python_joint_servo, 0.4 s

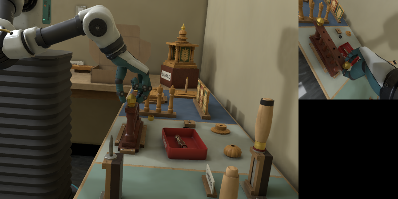R joints 23 53 93 70 -79 -26, 499 -461 933, 0 -1 -100, 87 49 -1, 32, tips 15 23 124, 24 70 125, 6 70 125, -10 40 66, -22 39 59. Torso joints 336. Base. Camera 568 -1233 1117, -2 97 -23, 100 4 7
arm.servo_j([0.396, 0.933, 1.617, 1.219, -1.373, -0.450])
arm.gripper.move(0.032)
arm.move_thumb(0.015, 0.023, 0.124)
arm.move_index(0.024, 0.070, 0.125)
arm.move_middle(0.006, 0.070, 0.125)
arm.move_ring(-0.010, 0.040, 0.066)
arm.move_little(-0.022, 0.039, 0.059)
torso.move(0.336)
base.move(0.000, 0.000, 0.000)

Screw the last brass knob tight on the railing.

arm.servo_j([0.793, 0.747, 1.147, 1.253, -1.878, -1.290])
arm.gripper.move(0.022)
arm.move_thumb(0.015, 0.028, 0.124)
arm.move_index(0.024, 0.065, 0.125)
arm.move_middle(0.006, 0.065, 0.125)
